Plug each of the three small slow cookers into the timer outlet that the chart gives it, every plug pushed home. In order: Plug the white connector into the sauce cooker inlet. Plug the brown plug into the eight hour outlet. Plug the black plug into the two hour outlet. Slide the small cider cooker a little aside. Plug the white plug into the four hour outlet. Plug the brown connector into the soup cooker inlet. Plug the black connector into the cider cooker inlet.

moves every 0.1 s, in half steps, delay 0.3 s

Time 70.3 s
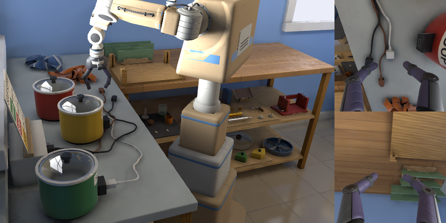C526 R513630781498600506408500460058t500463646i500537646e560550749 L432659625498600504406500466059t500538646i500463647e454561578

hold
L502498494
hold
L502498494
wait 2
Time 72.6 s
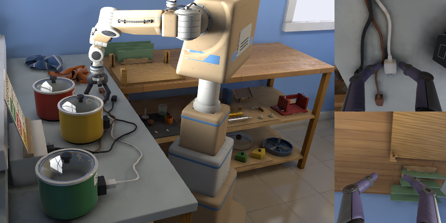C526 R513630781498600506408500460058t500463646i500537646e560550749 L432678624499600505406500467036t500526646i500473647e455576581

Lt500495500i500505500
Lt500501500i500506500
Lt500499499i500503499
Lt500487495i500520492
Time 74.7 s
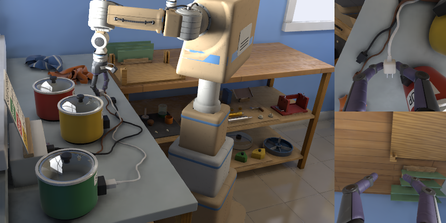C526 R513630781498600506408500460058t500463646i500537646e560550749 L439659607497600501464500407021t500518645i500480646e450566557

L559498418496440484500e509496430
L561502418496448482500e513494430
L561504414498456480500
L557506412500464480500
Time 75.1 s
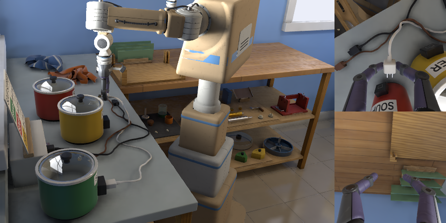C526 R513630781498600506408500460058t500463646i500537646e560550749 L449657593505600499510499400021t500518645i500480646e452564543

L549510408502472480500
L543512402504478478500
L533514402504486480500
L523516402504494482500
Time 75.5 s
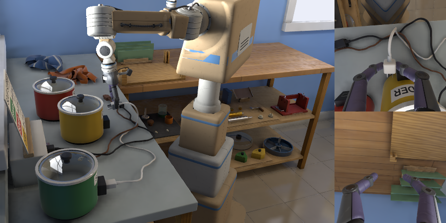C526 R513630781498600506408500460058t500463646i500537646e560550749 L459658577516599501536495407021t500518645i500480646e455564530

L511516398506498484500
L499514398508502488500
L485512400508504494500
L471508404506506500500
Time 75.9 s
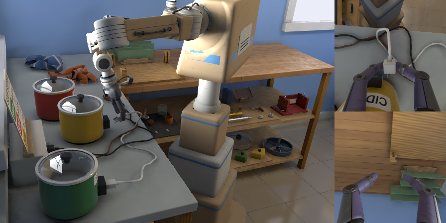C526 R513630781498600506408500460058t500463646i500537646e559550749 L467662555531595508546492411021t500518645i500480646e469569507

L457504408506508506500
L447502414508510510500
L437498425506508514500
L424494437504504516500
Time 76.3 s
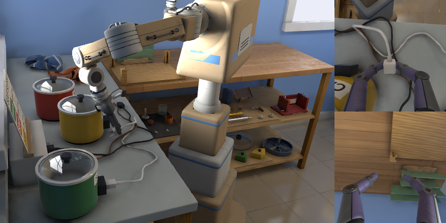C526 R513630781498600506408500460058t500463646i500537646e559550749 L463664534534593513543497410021t500518645i500480646e477570500

L414486463500496518500
L406482487494492520500
L406482505488496522500
L410484513484502524500
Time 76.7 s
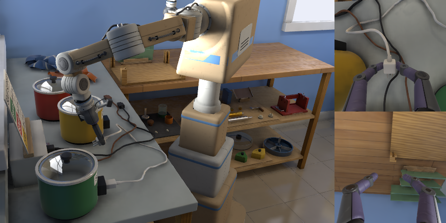C526 R513630781498600506408500460058t500463646i500537646e559550749 L448664519526595517541505409021t500518645i500480646e475570502

L416488519480508528500e470486532
L420496523478510530500
L430504537484502528500
L444512548492492522500
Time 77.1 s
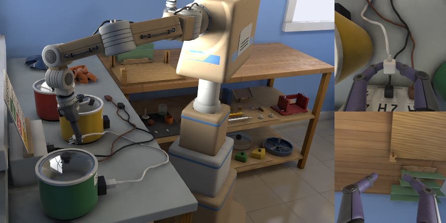C526 R513630781498600506408501460058t500463646i500537646e559550749 L428662519512599510542504409021t500518645i500480646e468568508

L460520548496494512500
L472522540498502504500
L486514522
L498504508
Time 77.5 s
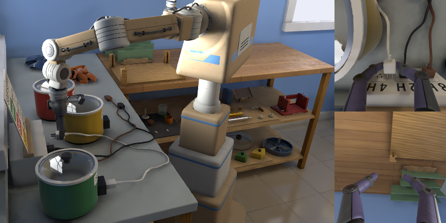C526 R513630781498600506408500460058t500463646i500537646e559550749 L414664526495600500541502409021t500518645i500480646e463569515

hold
hold
hold
hold
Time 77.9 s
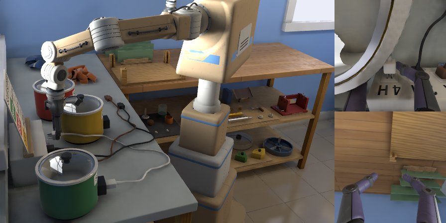C526 R513630781498600506408500460058t500463646i500537646e560550749 L411667530495600499540501408021t500518645i500480646e461570518

L502496502
hold
hold
hold
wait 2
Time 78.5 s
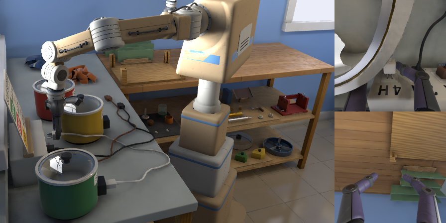C526 R513630781498600506408500460058t500463646i500537646e560550749 L411667531495600499540501408021t500518645i500480646e461570518

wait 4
L502504502
L502510502500498502500
L498510500
L496506496498500502500
L492502496
L490498496500500502500
L490496494
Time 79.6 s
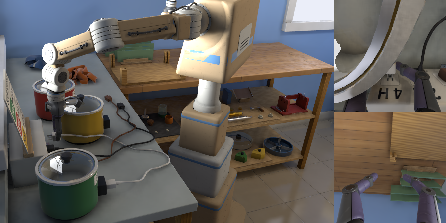C526 R513630781498600506408500460058t500463646i500537646e560550749 L411669531494600499540501409021t500518645i500480646e461572519

L492496494
hold
hold
L500498500
